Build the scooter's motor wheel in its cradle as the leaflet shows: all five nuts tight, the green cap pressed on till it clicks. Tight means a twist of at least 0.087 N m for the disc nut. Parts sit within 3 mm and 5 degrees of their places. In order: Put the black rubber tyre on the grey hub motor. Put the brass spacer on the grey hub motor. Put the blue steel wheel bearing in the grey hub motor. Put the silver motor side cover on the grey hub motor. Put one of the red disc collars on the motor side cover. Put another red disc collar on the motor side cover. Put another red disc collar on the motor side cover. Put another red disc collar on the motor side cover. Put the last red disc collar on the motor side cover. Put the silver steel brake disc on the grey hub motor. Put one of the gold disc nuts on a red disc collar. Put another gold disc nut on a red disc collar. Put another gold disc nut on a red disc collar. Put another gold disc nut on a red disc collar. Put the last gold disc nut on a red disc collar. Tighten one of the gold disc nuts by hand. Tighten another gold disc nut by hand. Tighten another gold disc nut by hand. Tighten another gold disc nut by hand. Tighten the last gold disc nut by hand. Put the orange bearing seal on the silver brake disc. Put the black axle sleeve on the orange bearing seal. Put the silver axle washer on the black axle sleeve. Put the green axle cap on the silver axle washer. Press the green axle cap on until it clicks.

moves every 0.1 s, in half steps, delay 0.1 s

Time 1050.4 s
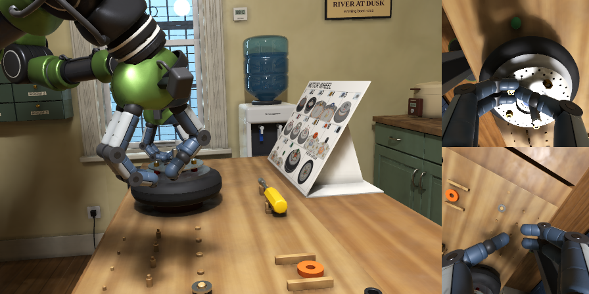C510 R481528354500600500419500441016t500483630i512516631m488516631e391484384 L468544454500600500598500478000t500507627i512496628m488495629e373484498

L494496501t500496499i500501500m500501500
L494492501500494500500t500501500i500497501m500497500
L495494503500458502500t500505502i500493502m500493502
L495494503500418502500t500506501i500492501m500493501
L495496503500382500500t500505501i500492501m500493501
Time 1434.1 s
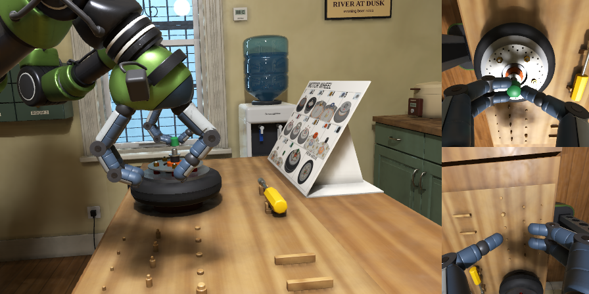C510 R481528354500600500401500490035t500474630i512526631m488525631e388499385 L474533446499600500600501496012t500515630i512486631m488486631e385499491

hold
L499498502
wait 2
L498500499
L497504497500500498500
L497508497
L498510499
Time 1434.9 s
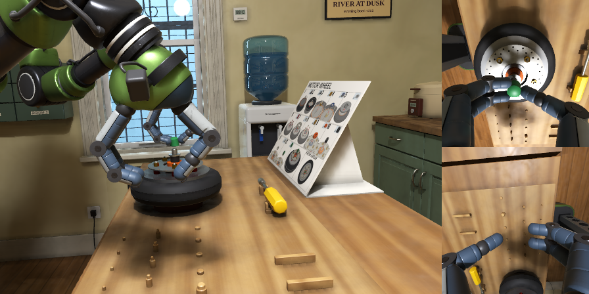C510 R481528354500600500401500490035t500474630i512526631m488525631e388499385 L474533446500600500600500496012t500515630i512486631m488486631e385499491

L498510500
L498510500
hold
hold
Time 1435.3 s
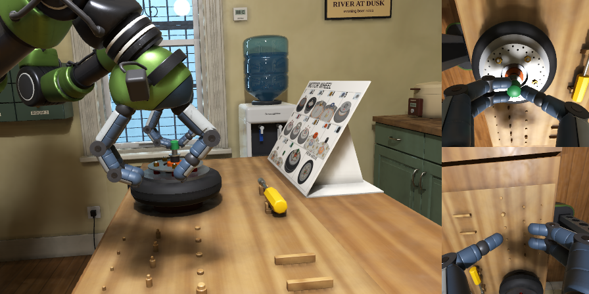C510 R481528354500600500401500490035t500474630i512526631m488525631e388499385 L474535446500600500600500496012t500515630i512486631m488486631e385499491

hold
L498496500
L498490500
L498486500
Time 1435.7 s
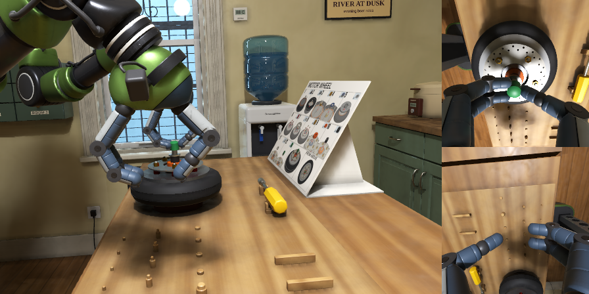C510 R481528354500600500401500490035t500474630i512526631m488525631e388499385 L473535446500600500600500496012t500515630i512486631m488486631e385499491

L498482500
Lm500503498
Lt500498499i500502499
hold
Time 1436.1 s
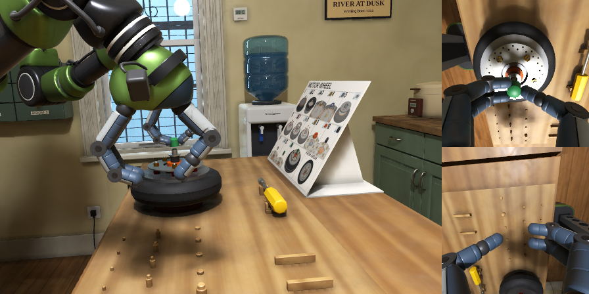C510 R481528354500600500401500489035t500474630i512526631m488525631e388499385 L474532446500600500600500496012t500515630i512486631m488486631e385499491

L499498502
hold
hold
L496502501502500500500
L496506501
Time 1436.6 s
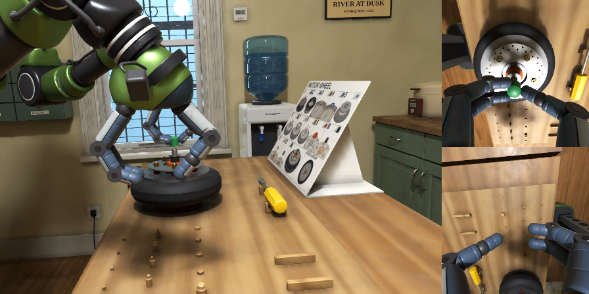C510 R481528354500600500401500490035t500474630i512526631m488525631e388499385 L474532446500600500600500496012t500515630i512486631m488486631e385499491

L496510501
L498510500
L499510502
L499510502
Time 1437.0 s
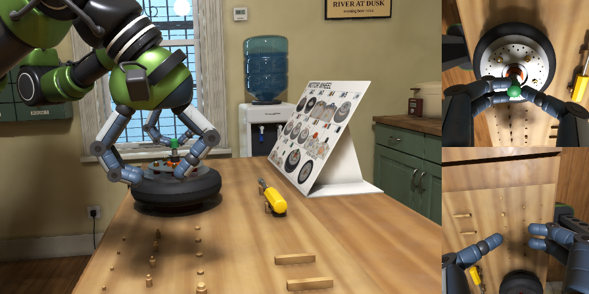C510 R481528354500600500401500490035t500474630i512526631m488525631e388499385 L473534446500600501600500496012t500515630i512486631m488486631e385499491

hold
hold
hold
L498504500t500497498
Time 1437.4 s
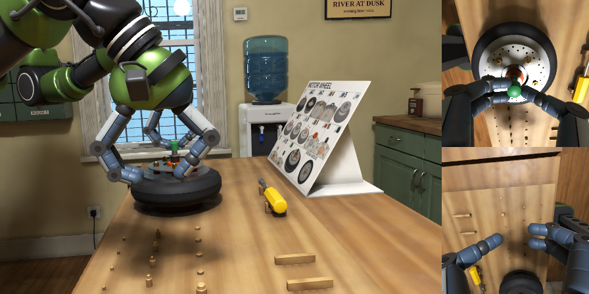C510 R481528354500600500401500490035t500474630i512526631m488525631e388499385 L473535446500600501600500496012t500515630i512486631m488486631e385499491

L498506500
L499508502
L499508502i500503499
L499506502
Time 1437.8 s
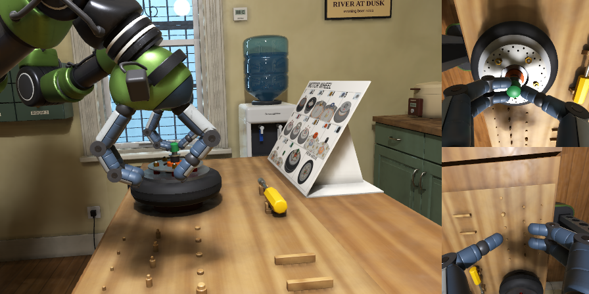C510 R481528354500600500401500489035t500474630i512526631m488525631e388499385 L473536446500600501600500496012t500515629i512486631m488486631e384499492

hold
hold
hold
Lt500498499i500502499m500502499
Lt500499500i500501500m500501500
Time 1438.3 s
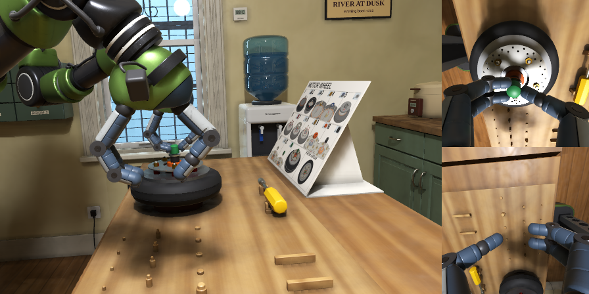C510 R481528354500600500401500490035t500474630i512526631m488525631e388499385 L473537446500600501600500496012t500515629i512486631m488486631e384499492

Lt500501500i500499500m500499500
Lt500502500i500498500m500498500
Lt500504500i500496500m500496500
Lt500505500i500495500m500495500
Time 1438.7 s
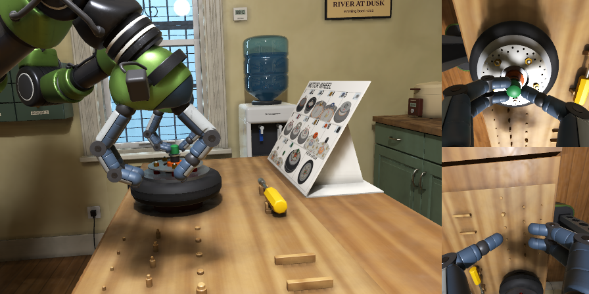C510 R481528354500600500401500489035t500474630i512526631m488525631e388499385 L474537446500600501600500496015t500517629i512485631m488484631e384499492

Li500495500
hold
L498498500
L496488501
